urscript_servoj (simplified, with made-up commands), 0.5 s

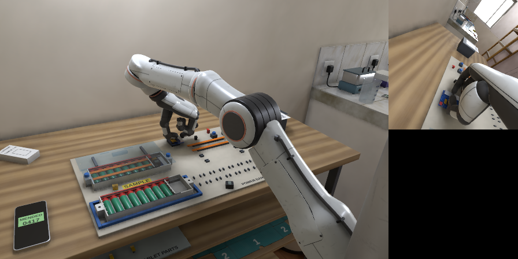R joints -27 45 50 -75 119 67, 719 186 844, -1 1 -100, 15 -99 -1, 0, tips 24 52 155, 26 81 157, 9 63 90, -14 60 80, -31 59 73. Torso joints 294. Base. Camera -213 385 1360, 86 -23 -45, -24 -97 4
servoj([-0.4651, 0.7877, 0.8744, -1.3013, 2.0706, 1.1767])
rq_move(255)
set_thumb([0.024, 0.052, 0.155])
set_index([0.026, 0.081, 0.157])
set_middle([0.009, 0.063, 0.090])
set_ring([-0.014, 0.060, 0.080])
set_little([-0.031, 0.059, 0.073])
set_torso([0.294])
set_base([0.000, 0.000, 0.0000])

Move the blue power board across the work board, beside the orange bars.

servoj([-0.4108, 0.5267, 1.2793, -1.2035, 1.8587, 1.3287])
set_thumb([0.025, 0.059, 0.151])
set_index([0.027, 0.074, 0.154])
set_ring([-0.015, 0.060, 0.079])
set_little([-0.030, 0.059, 0.073])
set_base([0.000, 0.000, 0.0002])
